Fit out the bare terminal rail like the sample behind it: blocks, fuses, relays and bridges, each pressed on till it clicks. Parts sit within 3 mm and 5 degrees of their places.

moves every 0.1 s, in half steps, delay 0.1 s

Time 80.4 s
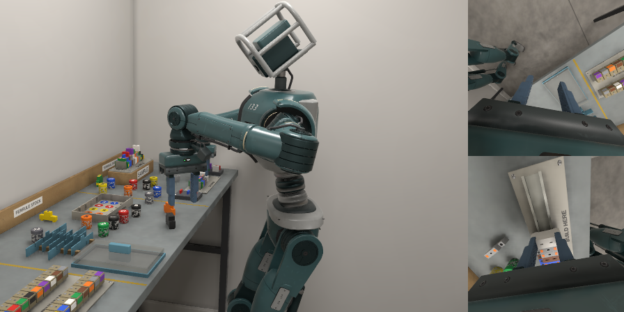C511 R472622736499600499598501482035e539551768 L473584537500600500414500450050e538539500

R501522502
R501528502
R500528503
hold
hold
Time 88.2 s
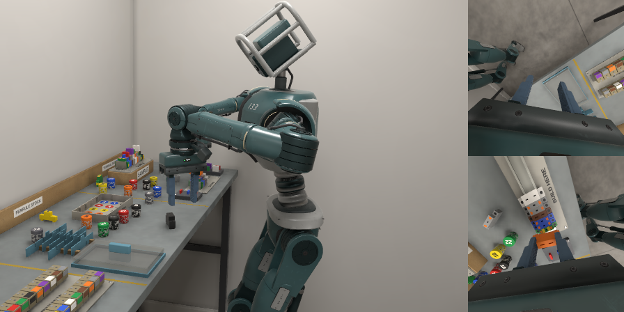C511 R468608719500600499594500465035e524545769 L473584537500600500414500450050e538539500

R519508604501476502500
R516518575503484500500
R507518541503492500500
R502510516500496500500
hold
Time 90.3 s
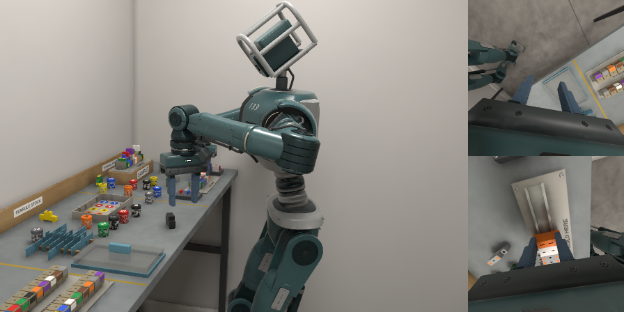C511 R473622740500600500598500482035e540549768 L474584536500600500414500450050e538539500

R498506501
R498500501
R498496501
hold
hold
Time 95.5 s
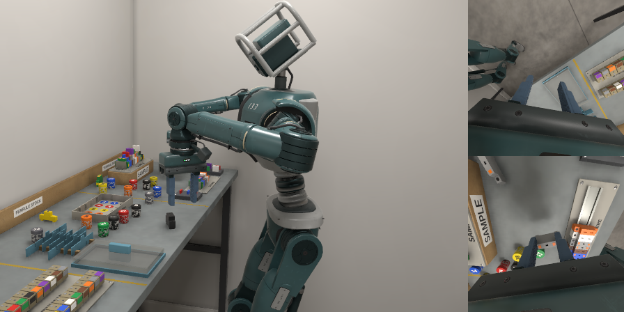C511 R450609743499600500599501513035e520543768 L473584537500600500414500450050e538539500

R608502512499540498500
R585514509499530498500
R551524506500518497500
R523518501
R507508500
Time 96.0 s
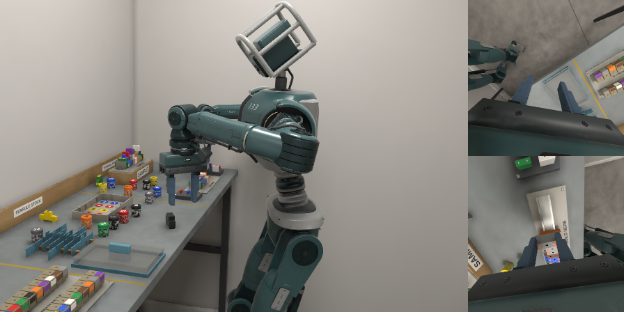C511 R473610746499600500599501483035e545552767 L473584537500600500414500450050e538539500

hold
hold
R499520498500502500500
R498540497500504500500
R498548497e491502501
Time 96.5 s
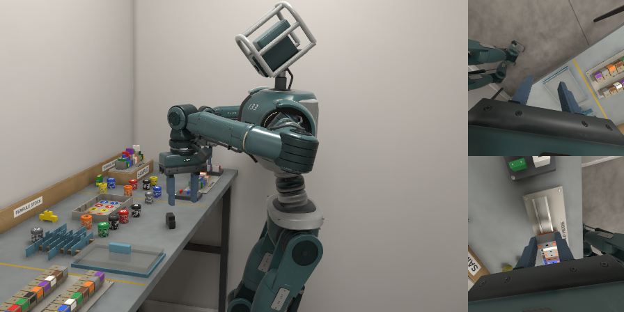C511 R474612745500600501598500482035e546552767 L473584537500600500414500450050e538539500

R498542497
R498530497
R499522498
R502518499
R500518500
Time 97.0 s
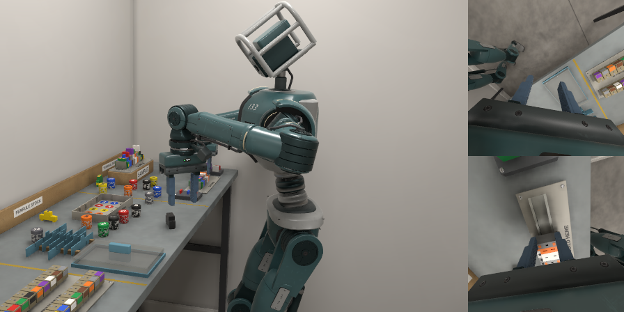C511 R473622744500600500598500481035e543551767 L473584537500600500414500450050e538539500

R500524500
R501530502
R501530502
R500530503
hold
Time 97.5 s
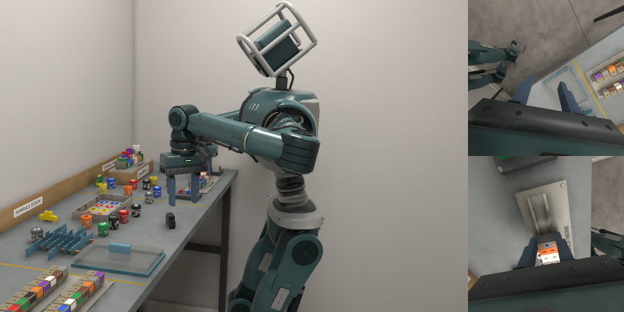C511 R474622744500600501598501481035e543551768 L474584536500600500414500450050e538539500

hold
R500516503
R500506503
R500500503
R500496503
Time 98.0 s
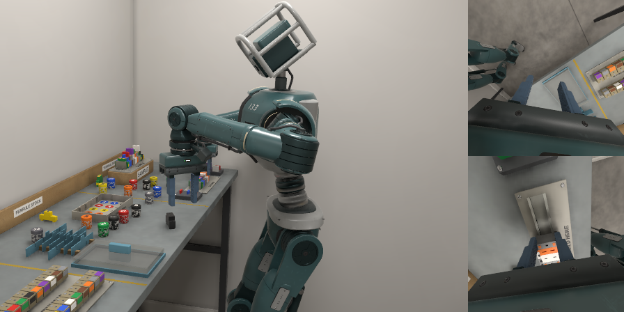C511 R474622744500600501598500481035e543551767 L473584536500600500414500450050e538540500

hold
hold
R498496501500500500515
hold
hold
hold
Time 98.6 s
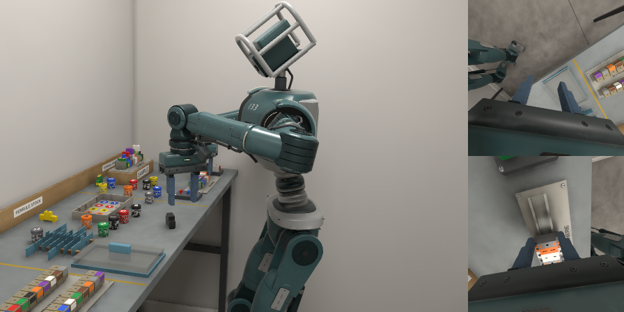C511 R473622745500600501598501481050e543551767 L473583537500600500414500450050e538539500

R498496501500502500500
R493476505500504500500
R482458513500512500500e496506501
R448462534499532498500e463496506
R416482554499550498500e428484509
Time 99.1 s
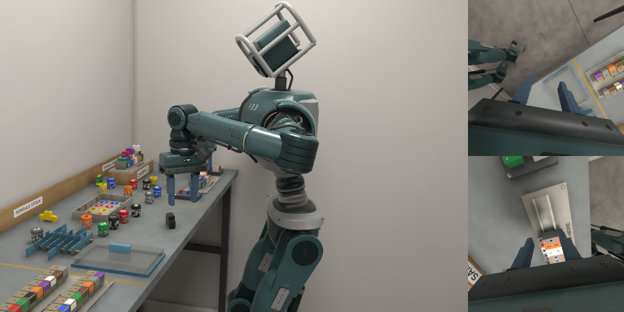C511 R471616746499600500597501475050e543551767 L473584537500600500414500450050e538540500

R395496566499560498500
R395500569500564500500
R393500570500566500500
R396500568500564500500
R393500568500564500500
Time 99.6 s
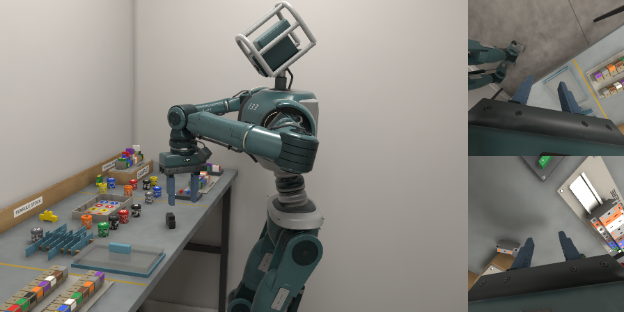C511 R444615764501600499569499428050e520544768 L473584537500600500414500450050e538539500

R400502566501560502500
R416502554501550502500
R442502539501534502500
R469502522501518502500
hold
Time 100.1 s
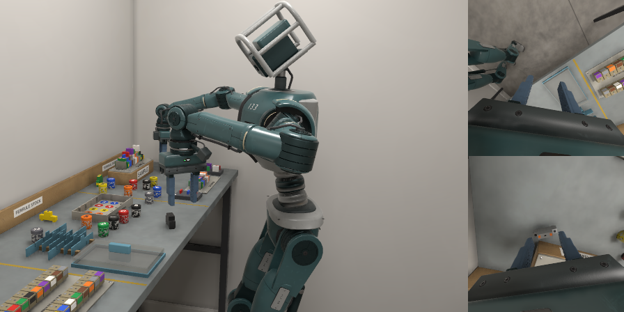C511 R424615777500600499533499405050e495540760 L473584537500600500414500450050e538539500

hold
hold
R504520499502500499500
R509540499
R507548500
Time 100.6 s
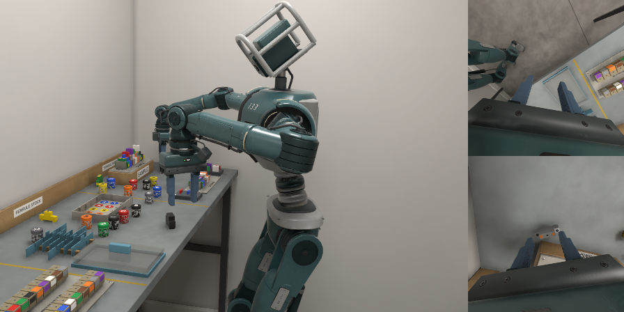C511 R424619777500600500532500405050e494541760 L473584536500600500414500450050e538539500

R503542500
R500526500
hold
hold
hold
hold
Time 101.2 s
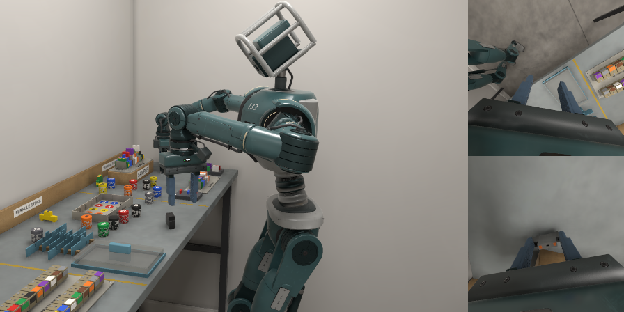C511 R424625777500600500532500405050e492543759 L473584537500600500414500450050e538539500

R500500500500500500472
hold
hold
hold
hold
hold
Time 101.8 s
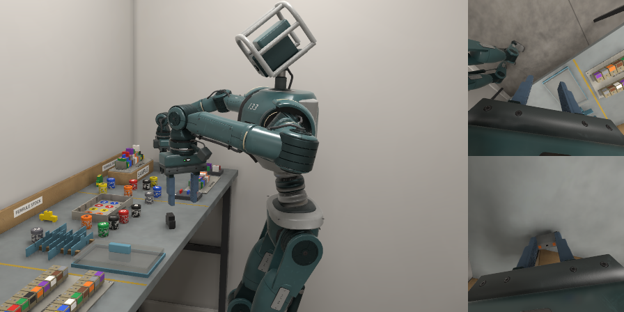C511 R424625777500600500532500405035e493543759 L473584537500600500414500450050e538539500

R500496500
R500474500
R503448498500498500500
R519426489500488500500e537472518
R542420476500474500500
R570444461500458500500
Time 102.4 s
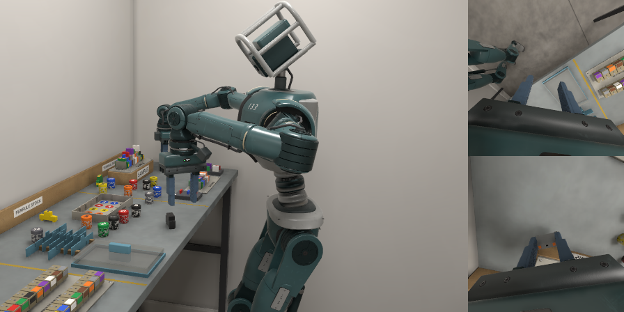C511 R427613776500600500537501407035e497540761 L473584537500600500414500450050e538539500

R591474448499446498500
R602494443499440498500
R601500441499438498500
R601502441500438500500e598546507
R601502441500438500500e595548499
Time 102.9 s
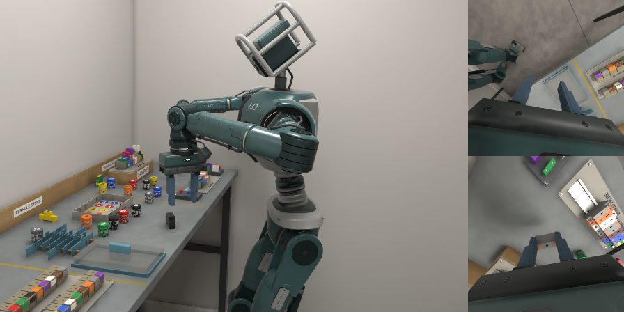C511 R450608762500600500576501436035e522545769 L473584537500600500414500450050e538539500

R605502441499436498500e595546492
R600502444499440498500e588536487
R573514458499456498500
R546522475500472497500
R521518488500486497500
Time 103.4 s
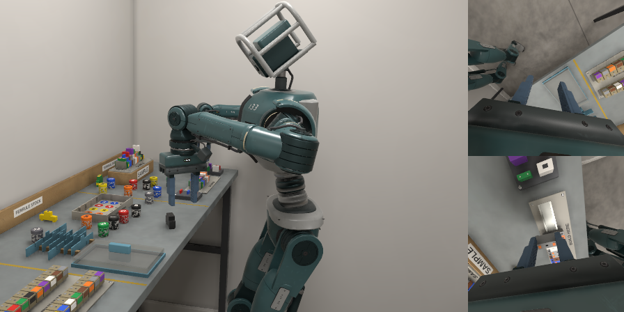C511 R473609749500600500598500478035e545555767 L473584536500600500414500450050e538539500

hold
hold
hold
R502522499
R502544496
R502550496e497504500
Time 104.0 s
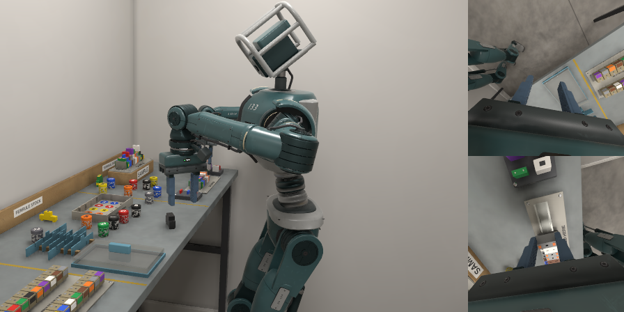C511 R474614748501600500598499482035e547554766 L473584537500600500414500450050e538539500

R499540496e496504501
R498530497
R499524498
R500518500
R500518500e497492502
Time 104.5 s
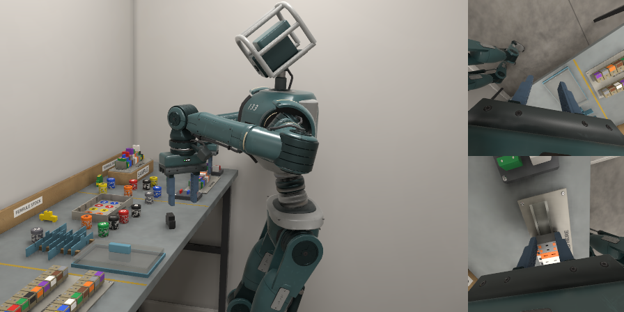C511 R474622747500600500598500482035e546554767 L473584537500600500414500450050e538540500

R501526502e492488503
R501532502e493484505
hold
hold
hold
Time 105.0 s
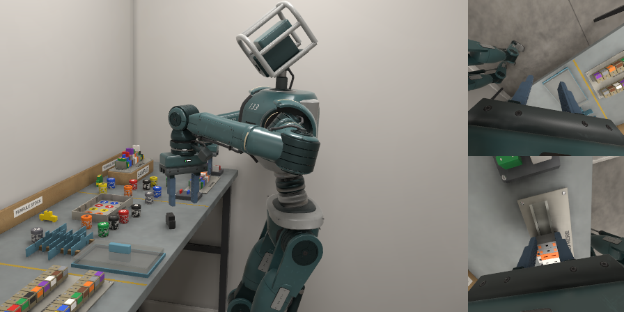C511 R474622747500600501598500482035e545552767 L474584536500600500414500450050e538539500

R501518502
R501506502
R501502502
R501498502
hold
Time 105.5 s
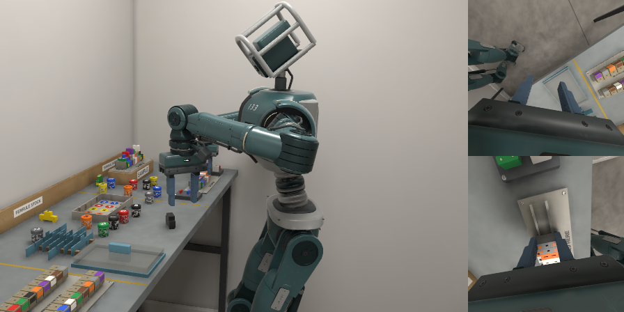C511 R474622747500600500598500482035e545552767 L473584536500600500414500450050e538540500

R501496502
hold
hold
R501496502499500498515
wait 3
R499486498502500499500
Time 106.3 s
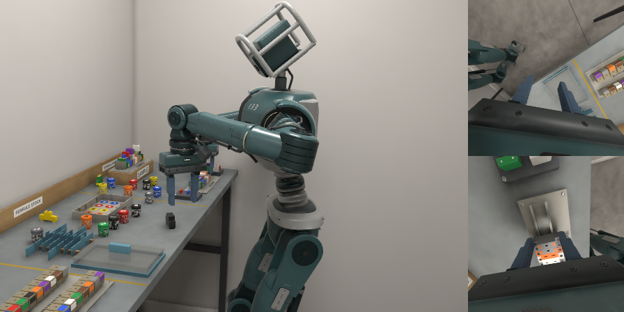C511 R474622748500600500598500482050e545552767 L473583537500600500414500450050e538539500

R497460500504498499500
R474442498507482500500
R433438496507456500500
R397446492506436501500
R379460492506426501500
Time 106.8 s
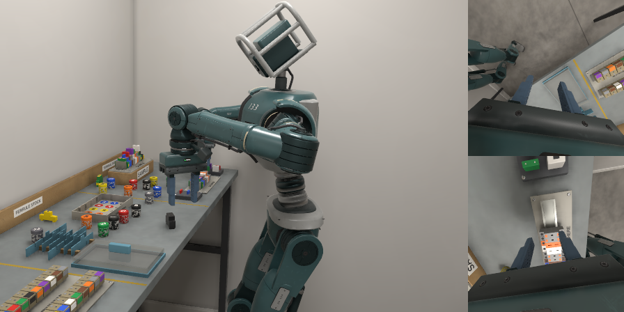C511 R468612747500600504600500496050e539550768 L474583537500600500414500450050e538539500

R377468491507424503500
R375468490508422504500
R375468490506422505500e397462475
R375468490505422507500e403460470
R375466490503422508500
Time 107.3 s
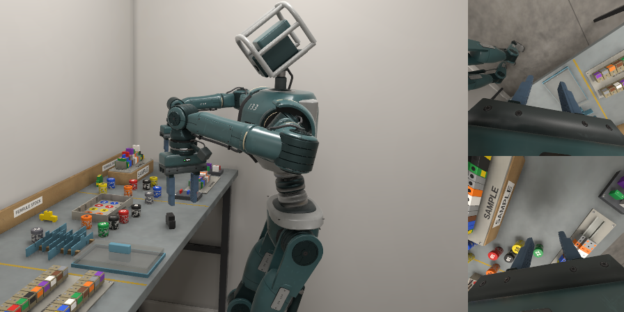C511 R436603745495600508580499560050e510540766 L473584537500600500414500450050e538539500

R377470489503422508500
R390474489504430509500
R417478493504448509500
R449488497502468506500
hold
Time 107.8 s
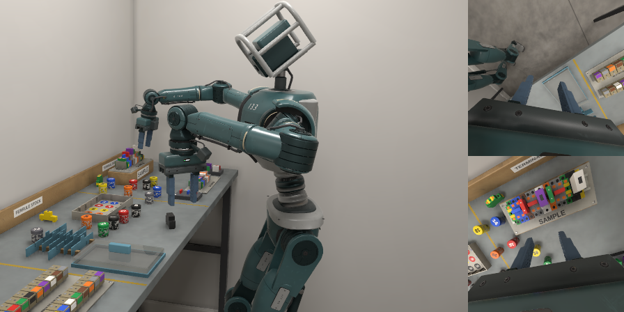C511 R407595742485599504530500595050e489534756 L473584537500600500414500450050e538539500

R496500501501496502500
hold
hold
B501498505
B505493518
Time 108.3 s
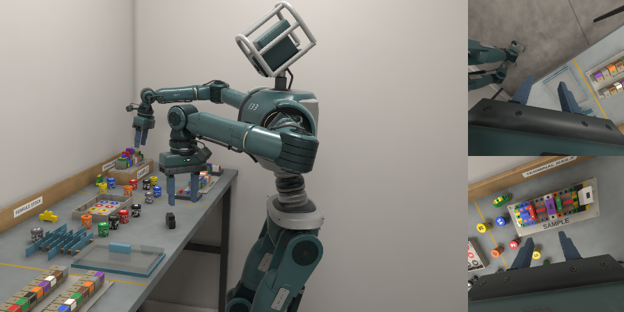C511 R404594742484599504523500597050e487534755 L473584537500600500414500450050e538539500

B510485537
B515478553
B517475562
B518475562
B516478555
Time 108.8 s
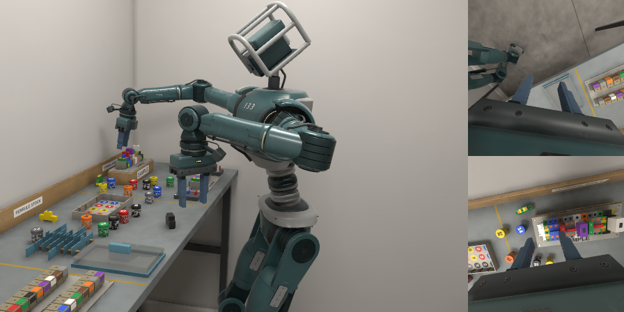C511 R385594729483599502510500600050e465534753 L481584535500600500421500438050e551539507

B511484540
B505492521
R503498500
hold
hold
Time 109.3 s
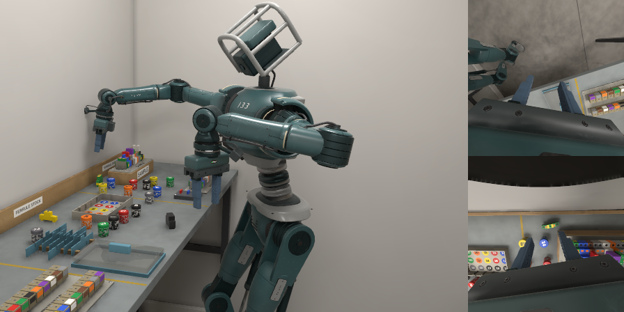C511 R369594714483599500498500600050e446534748 L489584534500600500429500429050e561539515

hold
hold
hold
R500522500
R500548500
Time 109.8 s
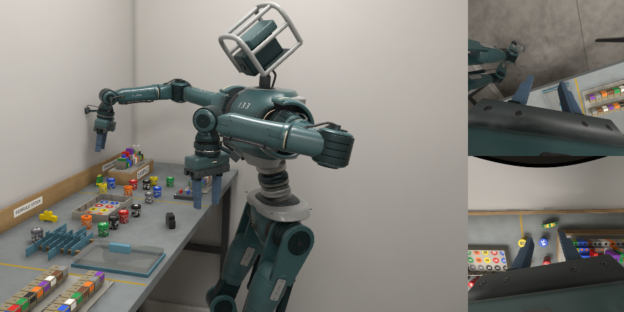C511 R369594714483599500498500600050e446534748 L489584534500600500429500429050e561539515

R500576500
R499588498
R499578498
R500556500
R500528500
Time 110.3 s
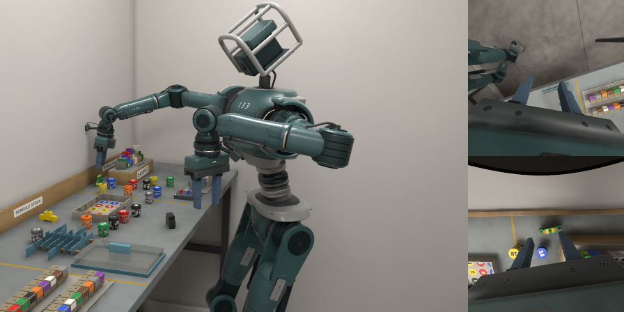C511 R369613714483599500497500600050e444539747 L489584534500600500429500429050e561539515

hold
hold
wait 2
R487508509501498494500
R477518516501498487500
R480526514
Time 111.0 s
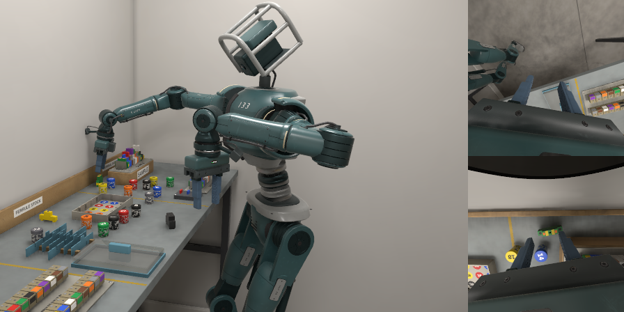C511 R369616715484599500497500600050e443541746 L489584534500600500429500429050e561539515

R493528505
R498530501
R500530500
R500520500
hold
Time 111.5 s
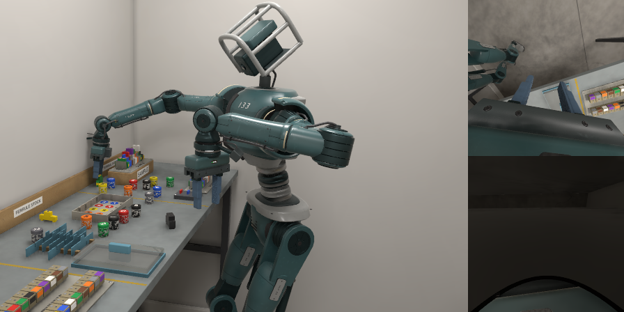C511 R366623717489599500496500600050e439545741 L489584534500600500429500429050e561539515

hold
hold
hold
hold
R500500500500500500472
hold
